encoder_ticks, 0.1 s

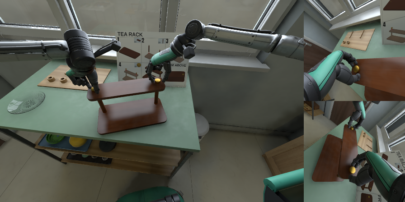R joints 105 52 -99 94 115 -54 -34, 537 -134 174, 0 1 -100, 36 93 1, 32, tips 15 23 124, 23 70 125, 7 70 125, -10 41 66, -21 39 60. L joints 114 38 -107 110 64 -89 107, 526 132 174, 1 0 -100, -83 -56 0, 32, tips 15 -24 124, 23 -71 126, 7 -70 125, -10 -40 66, -22 -39 59. Torso joints 245. Base. Head -11 41. Camera 136 -17 495, 65 -15 -75, -20 -98 2
3243,2639,916,3118,3353,1434,1656,32,15,23,124,23,70,125,7,70,125,-10,41,66,-21,39,60,3340,2479,826,3297,2773,1038,3266,32,15,-24,124,23,-71,126,7,-70,125,-10,-40,66,-22,-39,59,245,0,0,2048,1918,2518

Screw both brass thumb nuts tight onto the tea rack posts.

3242,2640,916,3119,3354,1434,1654,32,15,23,124,23,71,126,7,70,125,-10,41,66,-21,39,60,3339,2479,826,3297,2773,1038,3267,32,15,-24,124,23,-71,126,7,-70,125,-10,-41,66,-21,-39,60,245,0,0,2048,1918,2518
